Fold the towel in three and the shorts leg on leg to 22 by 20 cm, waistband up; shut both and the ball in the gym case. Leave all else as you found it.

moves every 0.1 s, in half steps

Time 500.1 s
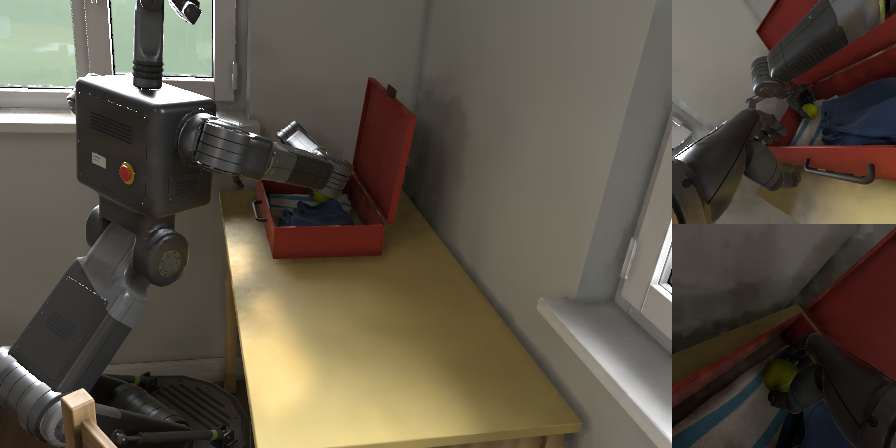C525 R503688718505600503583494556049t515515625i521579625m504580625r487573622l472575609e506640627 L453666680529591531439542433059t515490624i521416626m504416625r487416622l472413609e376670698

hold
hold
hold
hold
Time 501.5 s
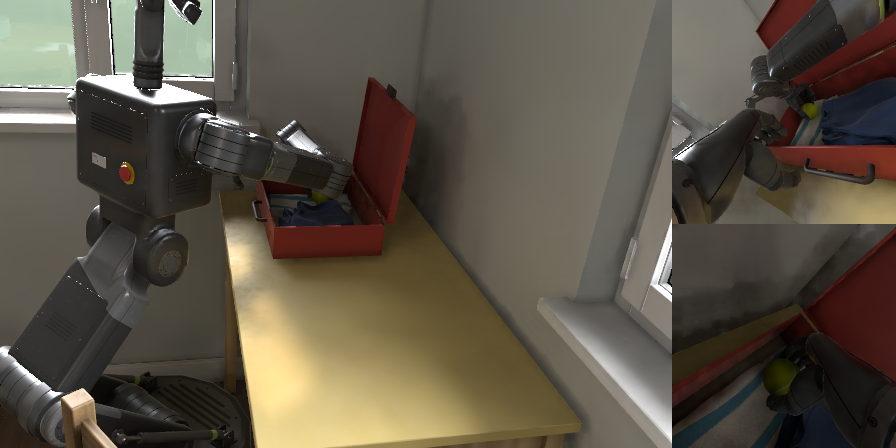C525 R503688718505600503583495556062t515509625i521585625m504586626r487580622l472583610e506640627 L454666680529591531439542433059t515490624i521416626m504416625r487416622l472413609e376670698

Rr500505499
Rt500497500i500503500m500503500r500504499l500503499
Rt500494500i500506500m500505500r500506500l500505498
hold
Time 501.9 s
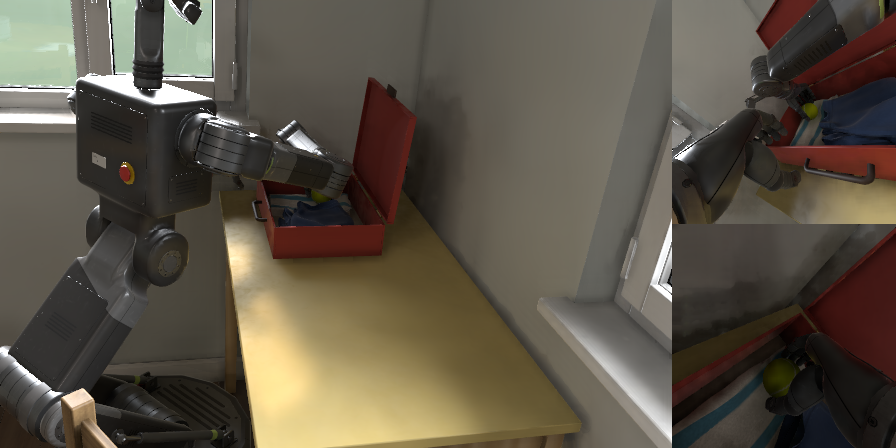C525 R503688718505600503583495556071t515504625i521590625m504590626r487590621l472591609e506640627 L454666680529591531439542433059t515490624i521416626m504416625r487416622l472413609e376670698

hold
R499496497l500503499
R499486497
R499474497502500501500
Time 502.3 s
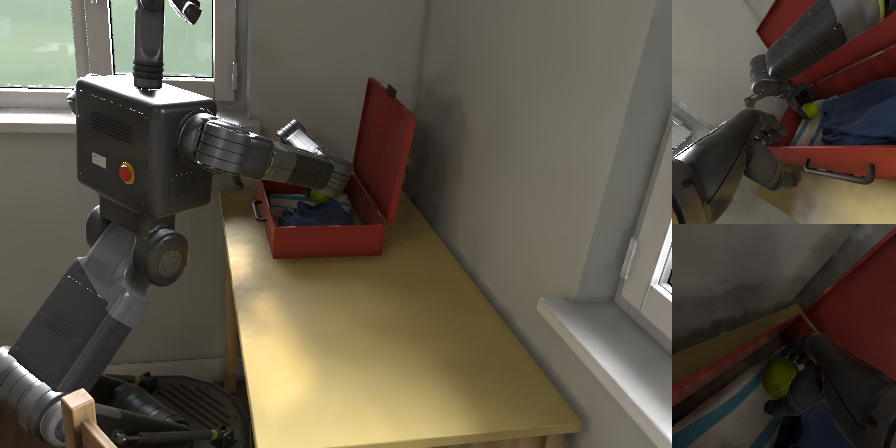C525 R503687718505600503583495556076t515501625i521592625m504592626r487593622l472594608e507639627 L454666680529591531439542433059t515490624i521416626m504416625r487416622l472413609e376670698

R499464497
R499458497
R499454497
R497448497
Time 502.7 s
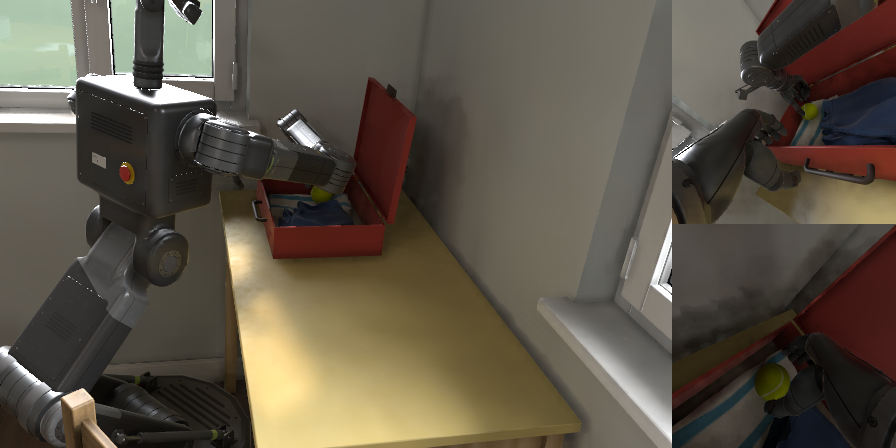C525 R503679717504600503583494556076t515501625i521592625m504592626r487593622l472594607e508637627 L454666680529591531439542433059t515490624i521416626m504416625r487416622l472413609e376670698

R497444495
R501436490501498498500e515468499
R503430478504496495500e525468487
R507426464506494494500e534470473
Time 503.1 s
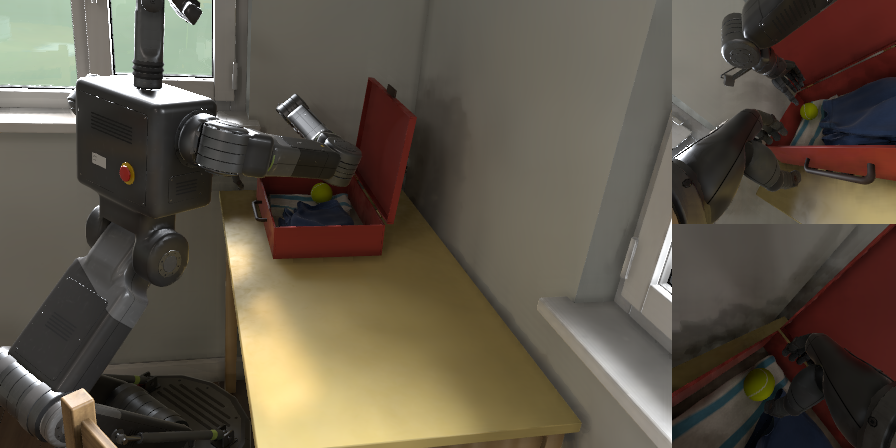C525 R503666715507600505582492557076t515501625i521592625m504592626r487593622l472594607e511631627 L453666680529591531439542433059t515490624i521416626m504416625r487416622l472413609e376670698

R511432451507492492500
R514442444505490491500
R513460441504490493500
R516470438504488495500
